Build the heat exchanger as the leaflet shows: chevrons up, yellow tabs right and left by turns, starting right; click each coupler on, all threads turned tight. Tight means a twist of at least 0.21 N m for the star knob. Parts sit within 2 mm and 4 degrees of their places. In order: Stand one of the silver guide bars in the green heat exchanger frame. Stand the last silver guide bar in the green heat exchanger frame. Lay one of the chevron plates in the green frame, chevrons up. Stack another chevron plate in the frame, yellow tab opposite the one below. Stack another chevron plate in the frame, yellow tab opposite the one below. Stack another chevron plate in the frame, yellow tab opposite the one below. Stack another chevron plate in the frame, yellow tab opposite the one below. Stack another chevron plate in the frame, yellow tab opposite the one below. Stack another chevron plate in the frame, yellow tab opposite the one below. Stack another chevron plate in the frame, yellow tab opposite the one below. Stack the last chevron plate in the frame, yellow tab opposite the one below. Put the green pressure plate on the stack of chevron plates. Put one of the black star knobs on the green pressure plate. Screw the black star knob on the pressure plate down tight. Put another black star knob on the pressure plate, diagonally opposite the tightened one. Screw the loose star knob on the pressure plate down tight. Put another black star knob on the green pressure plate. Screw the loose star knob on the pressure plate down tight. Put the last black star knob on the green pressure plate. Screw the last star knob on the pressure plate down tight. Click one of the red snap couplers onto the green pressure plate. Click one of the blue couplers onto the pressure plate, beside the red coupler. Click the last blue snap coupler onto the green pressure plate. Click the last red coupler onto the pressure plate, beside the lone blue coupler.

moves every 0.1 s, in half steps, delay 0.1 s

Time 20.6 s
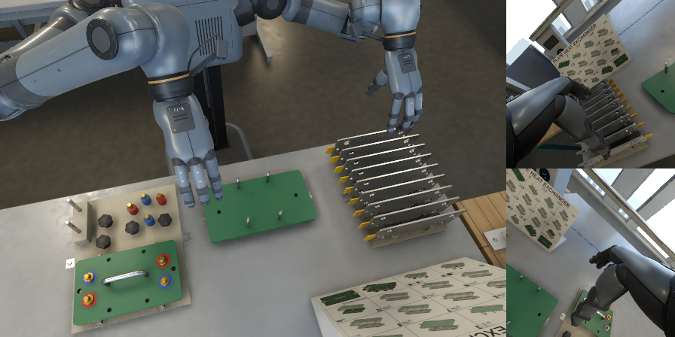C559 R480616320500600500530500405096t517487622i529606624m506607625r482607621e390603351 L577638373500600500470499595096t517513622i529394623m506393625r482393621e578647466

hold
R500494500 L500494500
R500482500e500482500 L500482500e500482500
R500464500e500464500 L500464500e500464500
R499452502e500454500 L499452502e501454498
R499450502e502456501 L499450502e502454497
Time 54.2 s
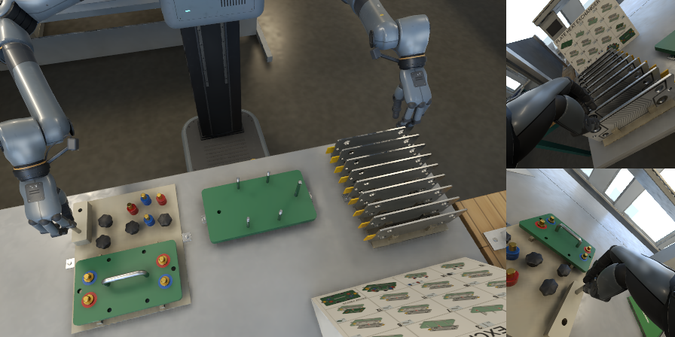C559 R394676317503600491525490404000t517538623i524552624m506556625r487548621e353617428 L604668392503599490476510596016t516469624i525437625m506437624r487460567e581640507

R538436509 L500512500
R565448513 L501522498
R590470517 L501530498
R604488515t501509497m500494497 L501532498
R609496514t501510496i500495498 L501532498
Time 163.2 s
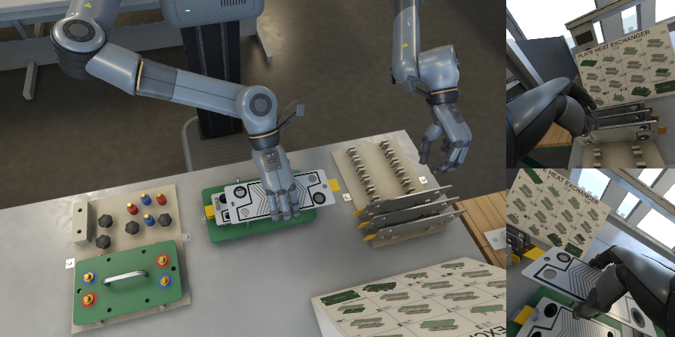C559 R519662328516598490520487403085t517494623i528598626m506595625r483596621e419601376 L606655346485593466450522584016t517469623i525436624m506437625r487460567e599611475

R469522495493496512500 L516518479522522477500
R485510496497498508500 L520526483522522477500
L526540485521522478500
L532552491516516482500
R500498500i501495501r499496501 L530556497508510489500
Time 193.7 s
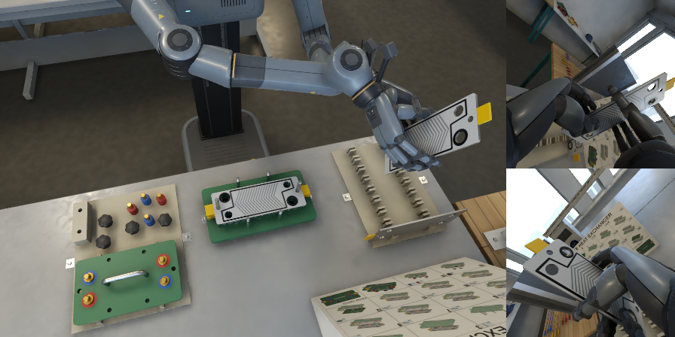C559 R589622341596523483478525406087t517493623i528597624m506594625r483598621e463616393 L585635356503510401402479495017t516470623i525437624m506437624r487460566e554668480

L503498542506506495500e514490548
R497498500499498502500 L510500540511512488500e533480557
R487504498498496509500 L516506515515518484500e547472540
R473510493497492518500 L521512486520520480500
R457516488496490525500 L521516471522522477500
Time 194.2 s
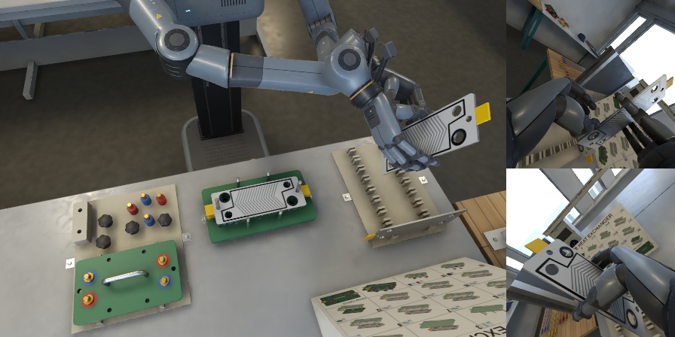C559 R587623341595527485479523405087t517493623i528597624m506594625r483598621e462616391 L587636364494519402401488504017t516470623i525437624m506437624r487460566e560664491

R446518485495488531500t501512503i500490502m500493500 L523516470522522477500
R444518488495484534500 L523512472522524477500
R446518489495484534500e451470469 L523510472522524477500
R448518489494486535500i500490501m500495500r500499500 L524514471522522477500
R448518486494486535500 L523516470522522477500
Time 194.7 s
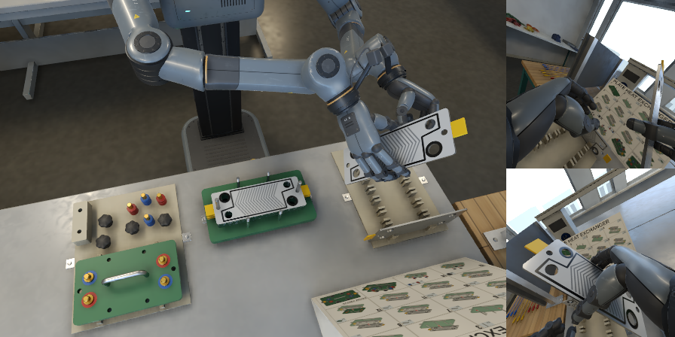C559 R573629338585552494485513402089t517489623i528597625m506594625r483597621e449612383 L593641355481541411403507524017t516470623i525437624m506437624r487460566e576653490

R447520488495484534500 L523516470522522477500e556432485
R447520488495484534500 L521514471522522477500
R446520489494486535500 L520512470522524477500
R444524488494486535500 L520514470523524480500
R440528487492486534500e468472489 L523514470523522480500
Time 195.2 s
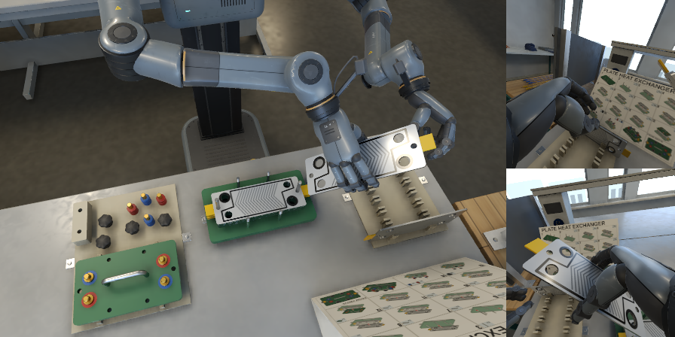C559 R558636335565576501496504400089t517490623i528597624m506594625r483598621e440605379 L598646347474563427414520547017t516470623i525437624m506437624r487460566e590635485

R435534487491486533500e468476489 L523514470522522477500
R429542485491486533500e464482491 L520514470522522477500
R425548487489486532500 L520514470522522477500
R421554486486488532500 L520514470522522477500
R419558485486488532500 L521514468522522477500
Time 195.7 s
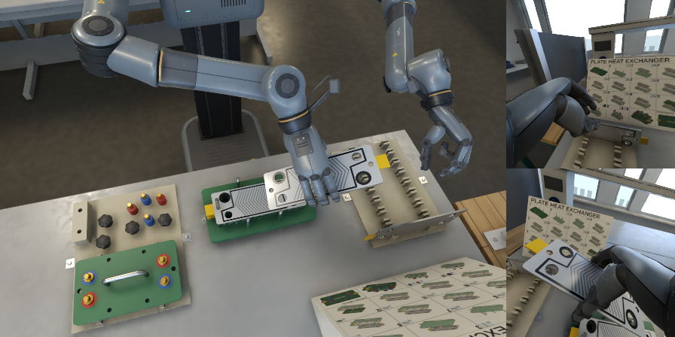C559 R539647332539592499508495400089t517490623i528597624m506594625r483598621e429600376 L604651340476581447431524568017t516470623i525437624m506437624r487460566e597619474

R419560485486488532500 L518514469522522477500
R421560486487488530500e464498498 L518514469522524477500
R428554489488490526500e468496499 L518516469522524477500
R440542490489492522500 L518516469522522477500
R460528493494494515500 L520518470522522477500
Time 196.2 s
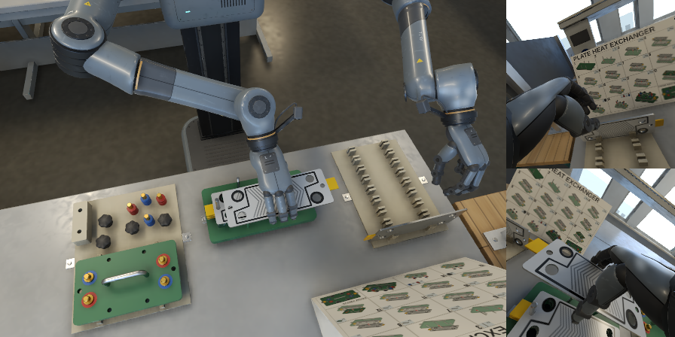C559 R517663328514598489521487403089t517490623i528597624m506594625r483598621e419600376 L610656332486594469453521586017t516470623i525437624m506437624r487460566e597612460

R478516496496496509500 L520518470521522476500
R488508499 L526532472521522476500
L532548477518520479500
L531554488512514487500
R502498501 L527552497506506492500
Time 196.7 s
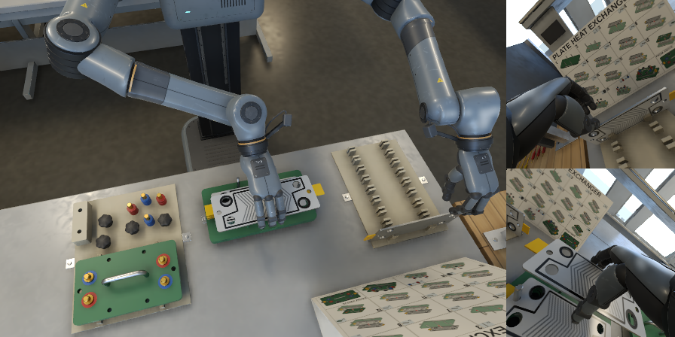C559 R512667327508599487524485404089t517490623i528597624m506594625r483598621e416601376 L617665325500599488474511596017t516470623i525437624m506437624r487460566e590612443

L518532503
hold
hold
hold
Rt500514503i500491502r499498500
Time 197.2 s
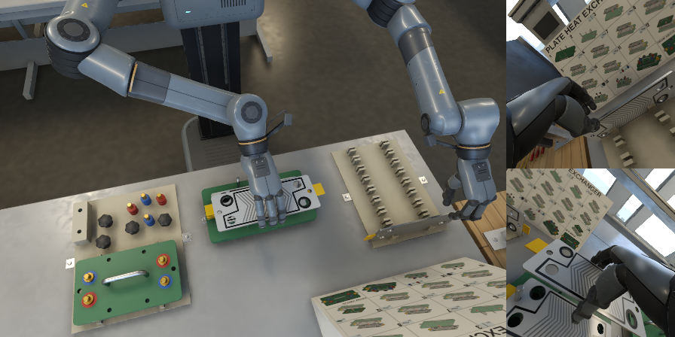C559 R513666327508599487524485404089t517490623i528597624m506594625r483598621e416601376 L620671325503599490475511596017t516470623i525437624m506437624r487460566e588614439

Ri500491502r499498500
Ri500490502r499498500
Ri500490501r499497500
Ri500490501r499497500
Ri500490501r499497500
R500500503i500491501r499497500 L500500500
R496508515502500501500i500491501r499497500 L500508500
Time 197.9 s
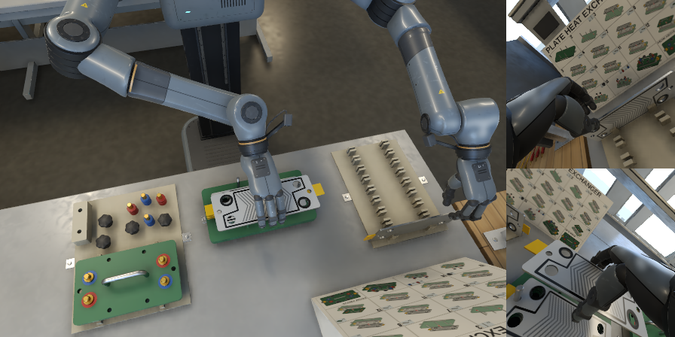C559 R513667327508599487524485404087t517491623i528596625m506593625r483597621e416601376 L620671325503599490475511596017t516470623i525437624m506437624r487460566e588614440

R493516530503502500500i501491502r499497501 L498518499
R489526542503502500500i501491502r499496501 L498530499
R487530548504502501500i501491501r499497501e492510501 L500534497
R488526543504502501500i501490501r499498500 L500530497
R489520534503502500500i501491501r499498500 L500522500t500497500i500501500m500502500
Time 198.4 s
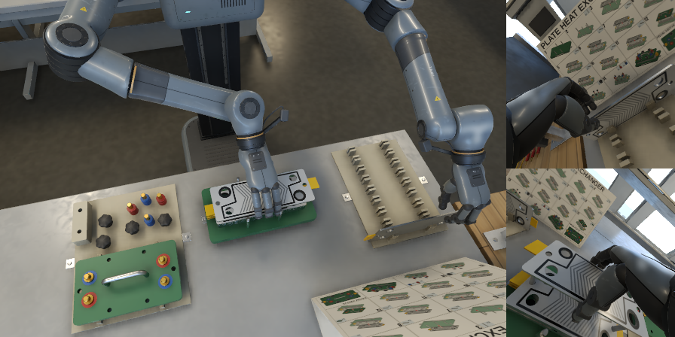C559 R511672335508599489523488403087t517491623i528596625m506593625r483596621e414603377 L620676325503599490475511596017t516470623i525437624m506437624r487460566e586617438

R493516520i501491501r499498500 L499512502t500495500i500503500m500505500
R498512506i501491501r499497500 L502504501
R500510500i501491501r499497500 Lt500496500i500504500m500505500
R500510500i501491501r499497500 Lt500496500i500504500m500505500
R499510502i501491502r499497501 Lt500496500i500504500m500505500
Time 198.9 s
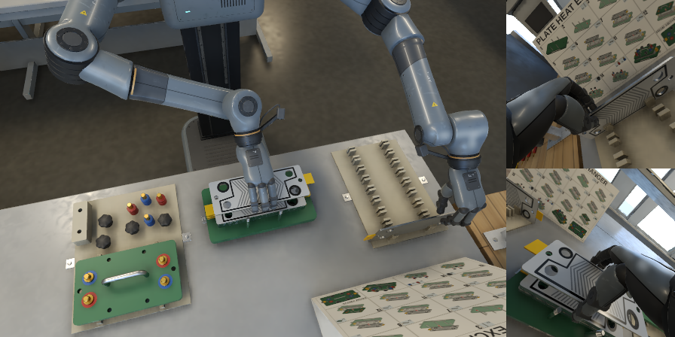C559 R509676340508599490522489403087t517491623i528596625m506593625r483596621e413606377 L620679325503599490475511596008t517465623i525440624m506442624r487460566e585618437

R500510503i501491502r499497501 Lt500496500i500504500m500505500
Ri501491502r499497501 Lt500501500i500504500m500500499
Ri501490501r499498500 Li500504500m500499499
Ri501490501r499498500 Lt501497499i500502500m500502499
Ri501491501r499498500 Lt502486495i500503498m500507497r500500499
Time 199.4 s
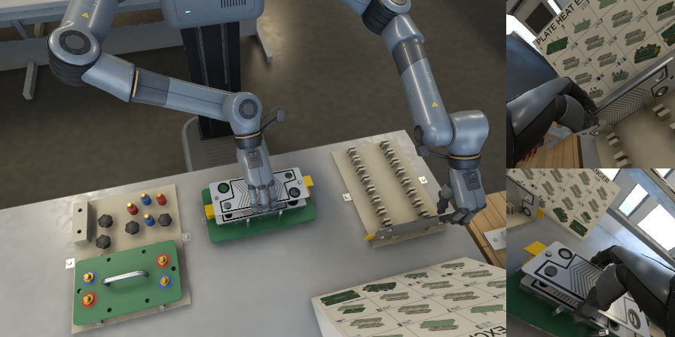C559 R510678340508599490522489403087t517491623i528597625m506593625r483596621e413607377 L620679325503599490475511596003t516464624i524445625m506444624r487460566e585618437

Ri501491501r499497500 Lt503475491i499508496m500512495r500500497
Ri501491501r499497500 Lt504469486i499513494m500515492
Ri501491501r499497500 Lt504472487r500500497
Ri501491501r499497501 Lr500500497
Ri501491501r499496501 Lr500500497
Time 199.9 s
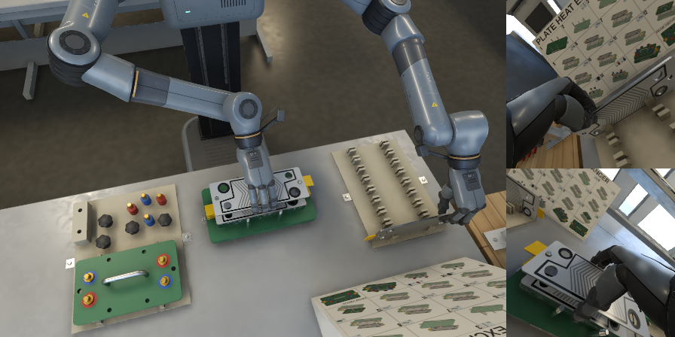C559 R510678340508599490522489403087t517491623i528596625m506593625r483596621e413607377 L620679325503599490476511596000t516460623i524446624m506446625r487460563e585618437

Ri501491501r499497501 Lr500500497
Ri501491502r499498500
Ri501491502r499498500 Lm500516492r500499497
Ri501491501r499498500
Ri501490501r499497500
R500502500i501491501r499497500 Lm500516491r500499499
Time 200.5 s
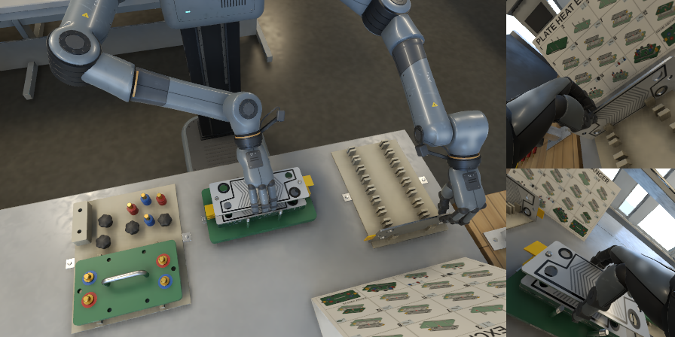C559 R510678340508599490522489403087t517491623i528596625m506593625r483596621e413607377 L620679325503599490476511596000t516460623i524446624m506446625r487459558e585618437

R500518500501500496500i501491501r499497501
R499534502502500494500i501491501r499497501
R499536502i501491501r499497501e503514502
R502526501i501491502r498498500e506510502
R502514501i501491502r498498500e503510502
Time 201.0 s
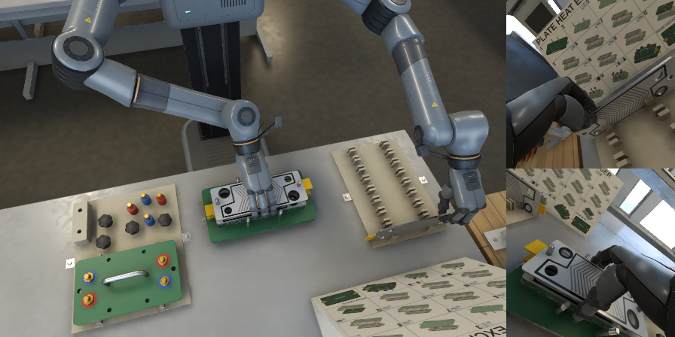C559 R510684340511599491522489403087t517491623i528596625m506593625r483596621e413610378 L620679325503599490476511596000t516460623i524446624m506446625r487458557e585618437

Rt500509502i501493501m500497500r499499500e499506502
Rt500503501i500497500m500499500
R497502500t500499500i500500499m500501500r500500501
Rt500499500i500501500r500501500
Rt501500500i500501500m500502500r500502500
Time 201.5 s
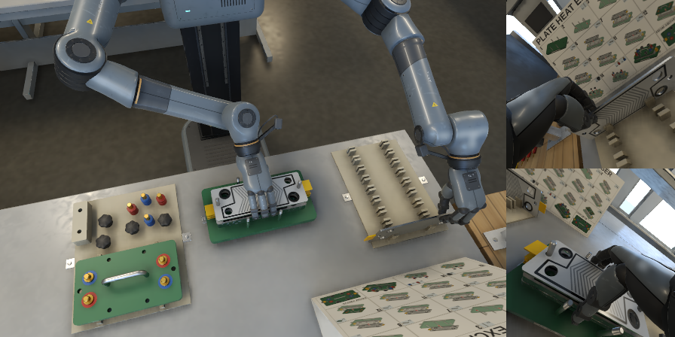C559 R510686340511599491522489403092t517488622i528598624m506594624r483597621e413611378 L620679325503599490476511596000t516460623i524446624m506446625r487458557e585618437

Rt501500500i500502500m500502500r500502500
R500500500t500498499i500503501m500507500r500504500
Rt500498499i500505500m500514500r499508500
Ri500504500m500513500
Ri500503499m500506500
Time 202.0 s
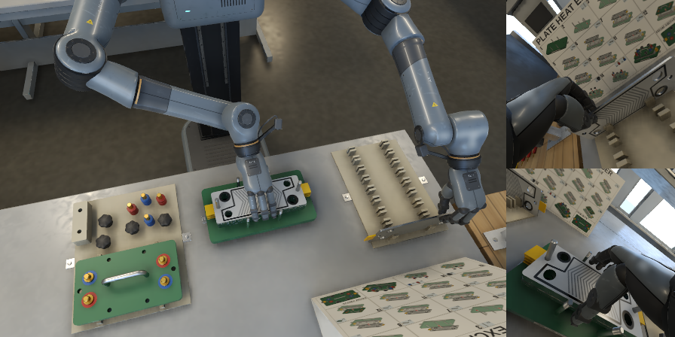C559 R510686340511599491522489403096t517486621i529604624m506606625r482605621e413611378 L620679325503599490476511596000t516460623i524446624m506446625r487458557e585618437

Rm500499500
Rt500501500
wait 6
L500496500t505474488m500517490r500499499
L500482500
R499494502 L500464500
R499470502 L499448502
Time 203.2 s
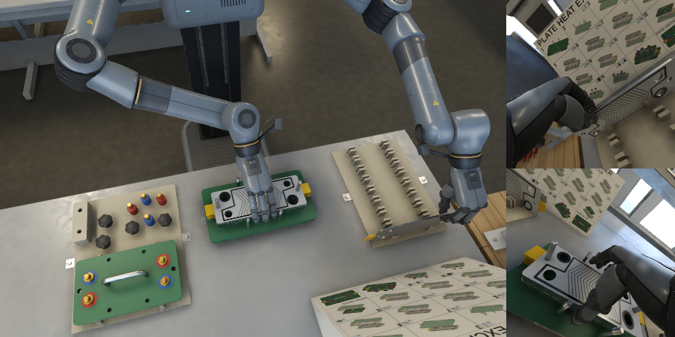C559 R510686340511599491522489403096t517488621i529604624m506608625r482607621e413611378 L620677325503599490476511596000t516460623i524446624m506446624r486457556e585617437

R499442502498500499500e492464494 L496436502
R500420513490500500500 L487424498e516464509
R500412530482498501500 L475418494
R498422546472496501500 L456418492502500501500
R497440555466494502500 L439422492505502504500i499515493m500513492
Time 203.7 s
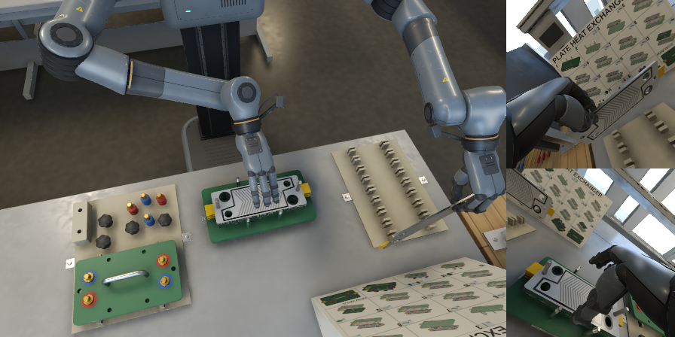C559 R510668344511598482523480405096t517488621i529604624m506607625r482607621e411603377 L616659324503599490475511596000t518461623i524445624m506448623r486457556e589610440

R499452559462494501500 L422436497510504510500
R501456556462494501500 L411456506515504516500
R514462545461494499500e535496496 L405474514522506521500
R525468531461496499500 L402482517525508524500
R540474513461496499500 L401488519525508526500
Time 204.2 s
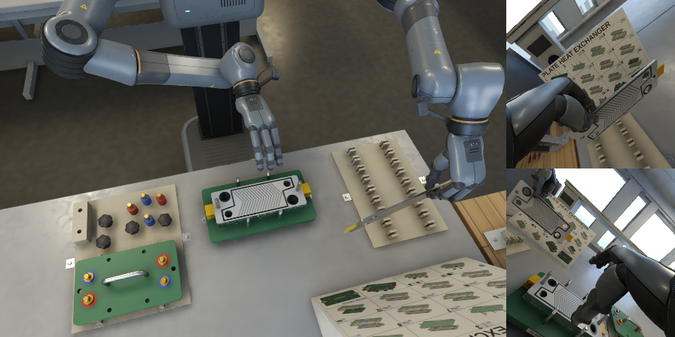C559 R511655356512585449527448419096t517488621i529604624m506607625r482607621e413601377 L594646326491600503479495598000t518461623i524445624m506448623r486457556e590604439

R555480496461496496500 L401490519525506526500
R565484483462494494500e572508504 L401488519526508525500t502473488m500513493e484488475
R570490477462494494500e574508508 L403490520525508524500
R572488474462496491500e575514513 L418492516522506521500
R572488474462494491500e570518517 L439494512517504518500
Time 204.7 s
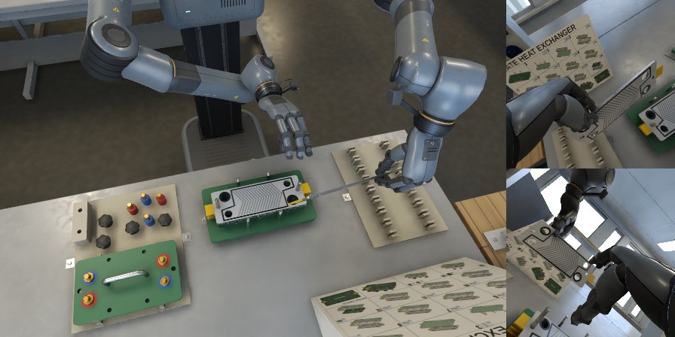C559 R527650352517562423527422444096t517488621i529604624m506607625r482607621e431603377 L567643332471592526489470595000t517461623i524445624m506448623r486457556e586602433

R572490474463494493500e569516521 L468494506
R569492474463494493500e568520526
R558490479468496493500e558518526
R544494485476496495500
R522496491
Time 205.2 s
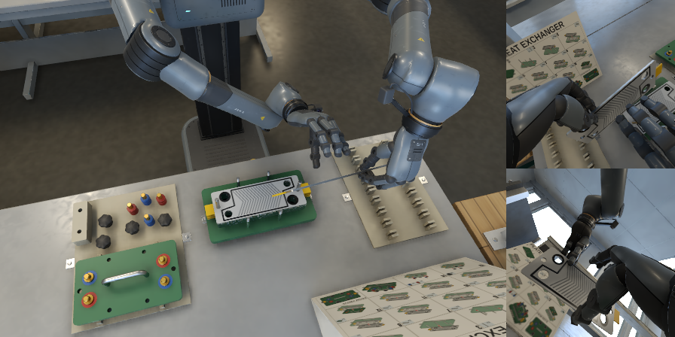C559 R545646345523533408523407473096t517488621i529604624m506607625r482607621e450608383 L561642334467589531492464593000t517461624i524445624m506448623r486457556e584602431

R505498496497498500500
hold
R497500500500500500500
R500500500
hold
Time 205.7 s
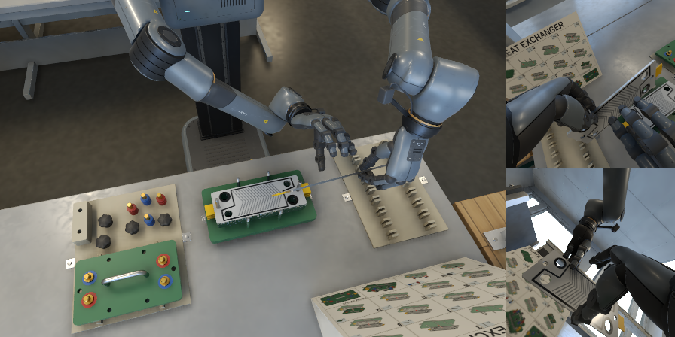C559 R547645344524530408523406476096t517488621i529604624m506607625r482607621e452609384 L561642334467589531492464593000t517461624i524445624m506448623r486457556e584602431

hold
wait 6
Lt501473487m500512493
hold
hold
hold
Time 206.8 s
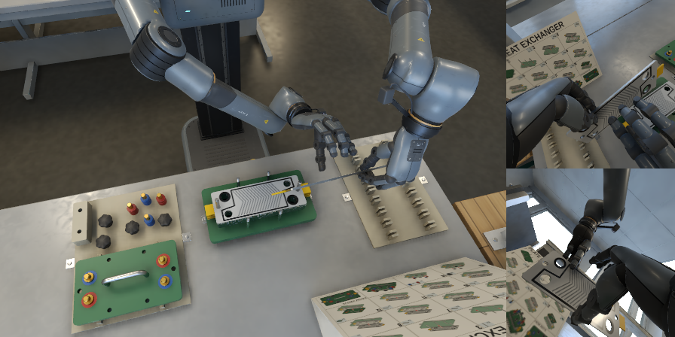C559 R547646344524530408523406476096t517488621i529604624m506607625r482607621e452609384 L561642334467589531492464593000t516461623i524445624m506448623r486457556e584602431

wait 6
R500504490501496496500
R501508478500492493500
R504512468500492490500
R506516465502492491500
R507516468502492494500
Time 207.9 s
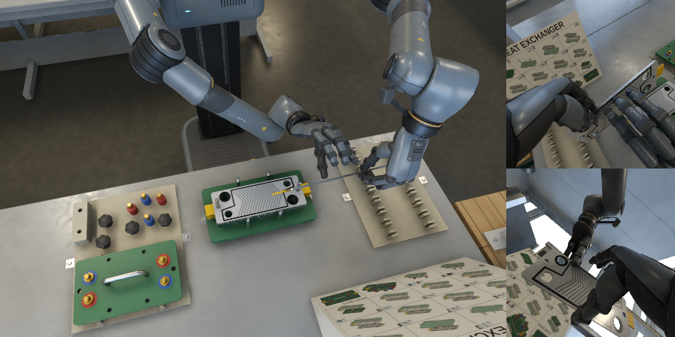C559 R548648339530528409519405476096t517488621i529604624m506607625r482607621e452611384 L561642334467589531492464593000t516461623i524445624m506448623r486457556e584602431

R509514472501496496500 Li499516493m500511494
R506512479 L499498502
R505510486e512502507
R503504492e508498503
hold
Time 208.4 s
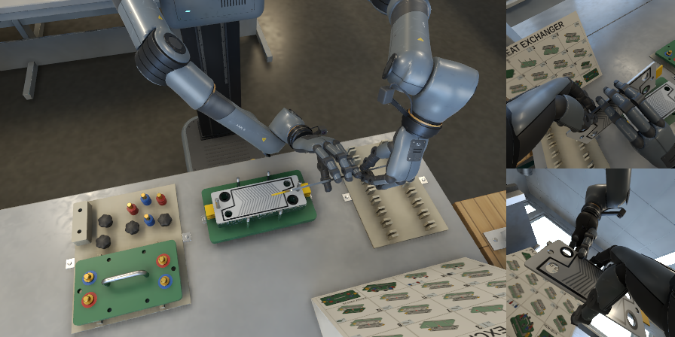C559 R549651332534528410517404477096t517488621i529605624m506607625r482607621e453614386 L561642334467589531491464593000t516461623i524445624m506448623r486457556e584602431

Ri500502499
hold
Rt499511502i500499500m500497500r500497500
Rt499513502m500495500r500495500
Rt500512502m500495500
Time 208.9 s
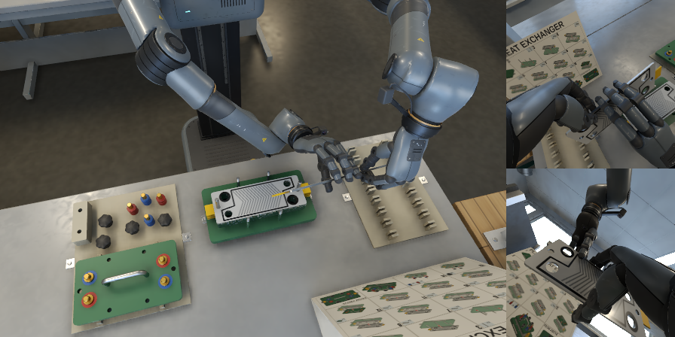C559 R550651332534528410517404476095t517493623i529603624m506606625r482605621e453614386 L561642334467589531491464593000t516461623i524444625m506448623r486457556e584602431

Rt500502501m500495500r500496500
Rm500495500r500496500
Rm500495500r500496500
Rm500495500r500496500
Rt501502501m500495500r500496500
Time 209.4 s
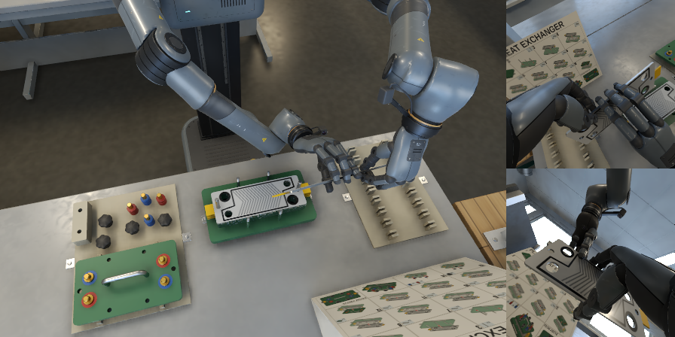C559 R550651332534528410517404476090t516494623i529603624m506598625r483598621e453614386 L561642334467589531491464593000t516461623i524444625m506448623r486457556e584602431

Rm500500501
Rt500510502i500498501m500499500r500500499
Rt500517502i500495502m500498500r500499500
Rt500521502i500492502m500495500r500498500
Rt501517502i499491503r500496501
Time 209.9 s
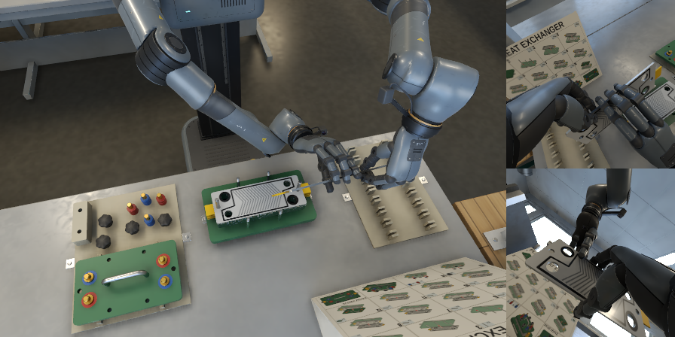C559 R550651332534528410517404476086t516497624i529604624m506597625r483598621e453614386 L561642334467589531491464593000t516461623i524445625m506448623r486457556e584602431

Rm500494500r500495501
R498498499500500500500
Rt501514501
hold
Lt501480492i499513494m500508496
Lt500493498i500505499m500503499
R500500500 Lt500501500i500499500m500499500
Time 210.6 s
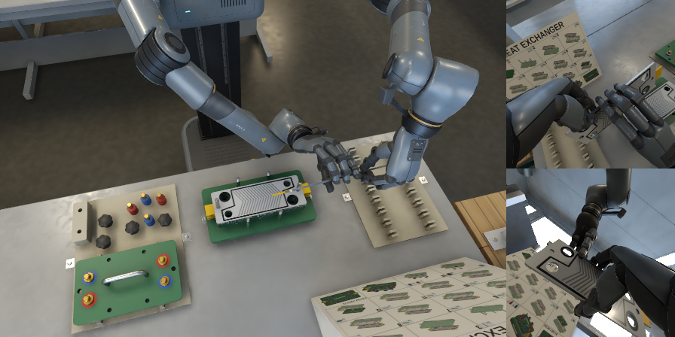C559 R549651332534528410517404477084t516499624i529602625m506596625r483597621e453614386 L561642334467589531492464593000t516461623i524445624m506448623r486457556e584602431

Lt500501500i500499500
Lt500501500i500498500m500498500
Lt500502500i500498500m500498500
Lt500505499i501495499m500493500r500501502
Lt500506499i501494499m500492500r500501505
Lt500505500i500496500r500501506
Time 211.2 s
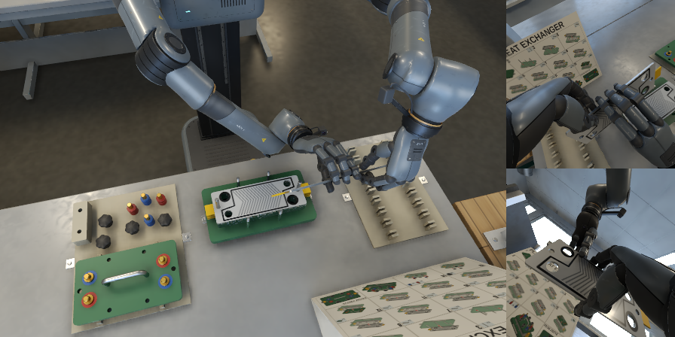C559 R549651332534528410517404477084t517499624i529602625m506596625r483597621e453614386 L561642334467589531492464593006t517465624i525440625m506444624r486457556e584602431

Lm500497501r500501505
Lr500501505
Rt499514502i500493502 Lr500501504
L500498500r500501503
L504486495
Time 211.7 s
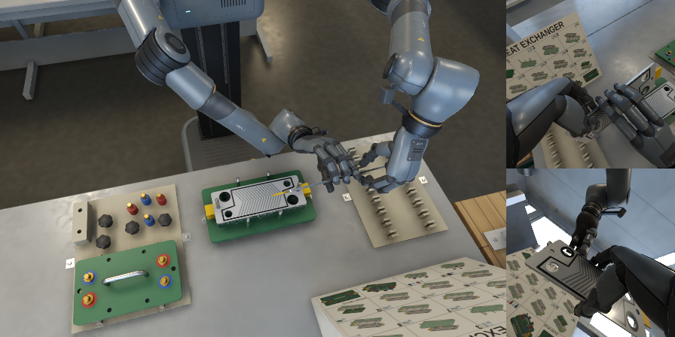C559 R549651332534528410517404476084t516499624i529602625m506596625r483597621e453614386 L561642334466589531492464593017t517470623i525436625m506437625r487459565e584602431

L510472493r500500501
L521458498497500498500
R498498499502500501500 L530454510492498491500
R493498500508500503500 L537474537484496485500
R486498499516502505500 L537498565477494480500
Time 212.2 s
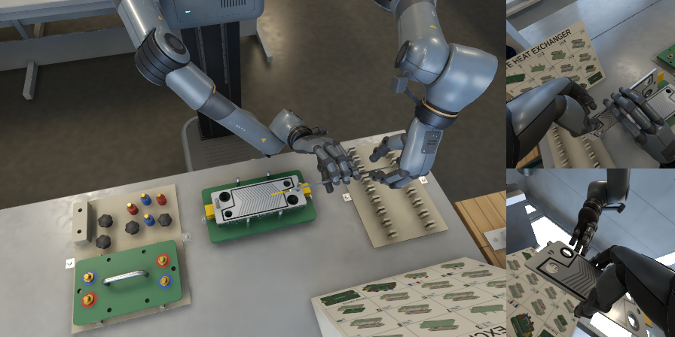C559 R549651332534529410517405476085t516497624i529602625m506596625r483597621e453614386 L566635333469591529490467594017t517470623i525436625m506437625r487460567e585599432

R478498496527504507500 L535512581476492479500
R474498495531506508500 L534514582474494478500
R470496493533506509500e463466480 L533516579474494478500
R470498493536504509500e464464481 L531518578476494479500t500503500i500498500m500497500
R470498493536504509500 L531516578476494479500t500508500i501492500m500491500
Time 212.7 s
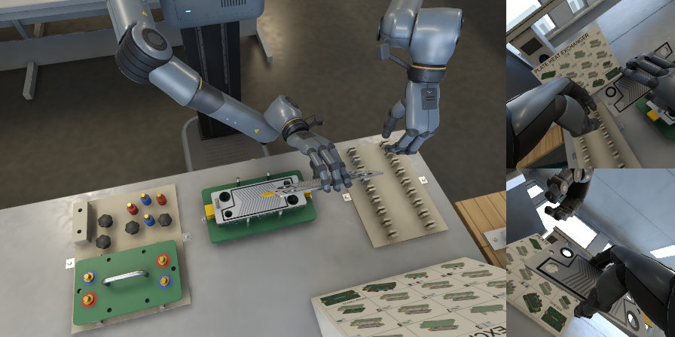C559 R544652331528551419522414454085t516497624i529602625m506596625r483597621e445607381 L576637352487599505480493598017t517470624i525436625m506437625r487460567e598595462

R469500495534504511500 L530518577476494479500t500513500i501487500m500486500
R470498493534504511500 L525514564480496483500t500516500i502484500m500484500
R470500493536506509500 L517510548487496488500t500518500i502483500m500483500
R467506491536506509500e468472493 L509506524492498494500i501488500
R463512490534504508500
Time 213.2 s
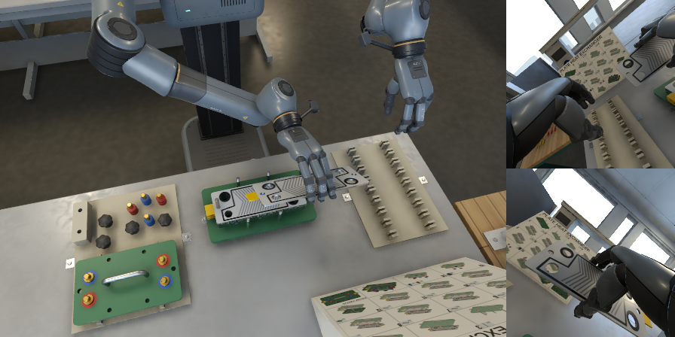C559 R535653330520577439526436428085t516498624i529602625m506596625r483597621e434601377 L584641369504599484476516596054t517488624i527418625m506418625r487460567e597580487

R457518488534504508500
R451526489536506509500 L500502500
R447530488535506506500
R444536488535506506500e461490499
R447534491531504505500e466488499
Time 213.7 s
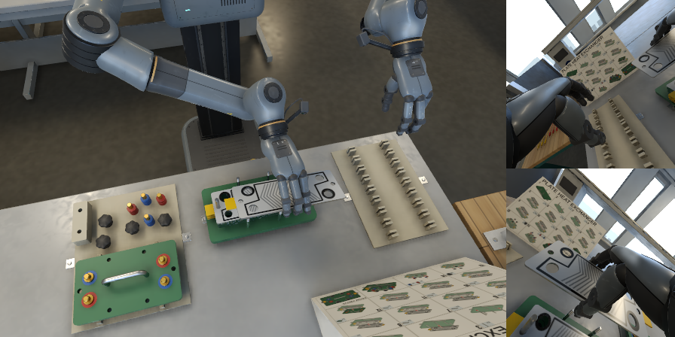C559 R523659328512594467526465410085t516498624i529602625m506596625r483597621e424597376 L585641370504598483476518595067t516495624i527412625m506412625r487460567e596578488

R456528489525504504500
R470520493518504503500
R482512497510502503500
R491504498
Rt501515501i500493502
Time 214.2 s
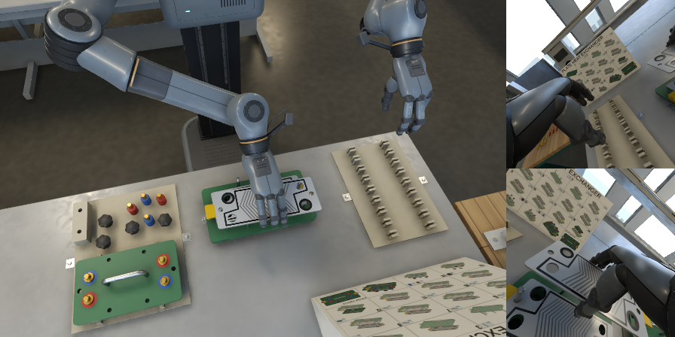C559 R513666327508599487524485404085t516498624i529602625m506596625r483597621e418596376 L585641370504598483476518595067t516495624i527412625m506412625r487460567e596578488

hold
hold
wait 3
R496506515
R493516530501498498500
R488526543500496497500
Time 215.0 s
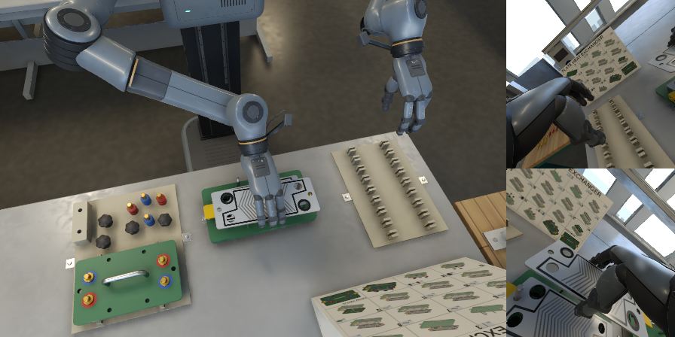C559 R512667328508599487524485404083t516499623i529602625m506596625r483597621e417596376 L585641370504598483476518595067t516495624i527412625m506412625r487460567e596578488

R485528551500496497500e479512502
R488526546500498497500e483510502
R492520534500498497500
R496516519
R498512506
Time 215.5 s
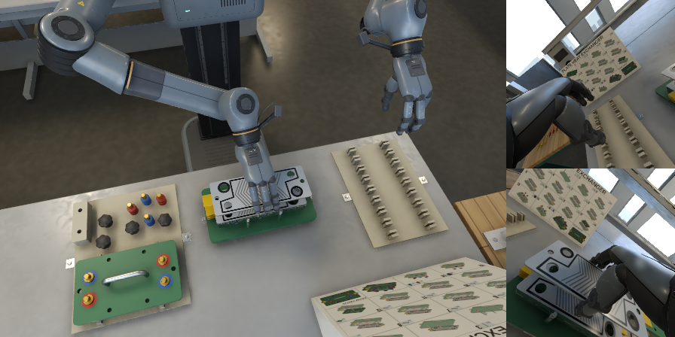C559 R510674339511598487526484405083t516499623i529602625m506596625r483597621e412600377 L585641370504598483476518595067t516495624i527412625m506412625r487460567e596578488

R499510502
R500510500
R500510500
R499510502
hold
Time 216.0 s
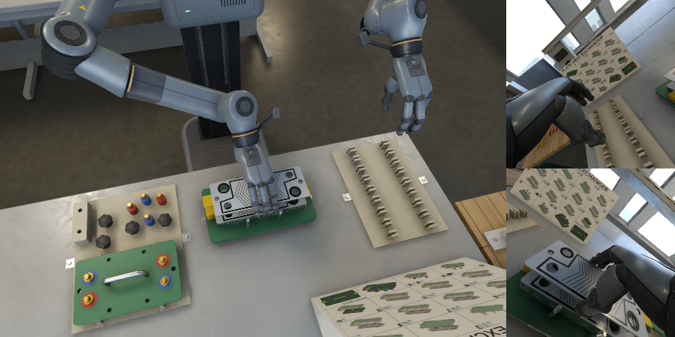C559 R509677340511598487526484405083t516499623i529602625m506596625r483597621e412602377 L585641370504598483476518595067t516495624i527412625m506412625r487460567e596578488

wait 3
R500500500
hold
hold
Rt500512502i500493502
hold
hold
R499516502i500494501
R500532503
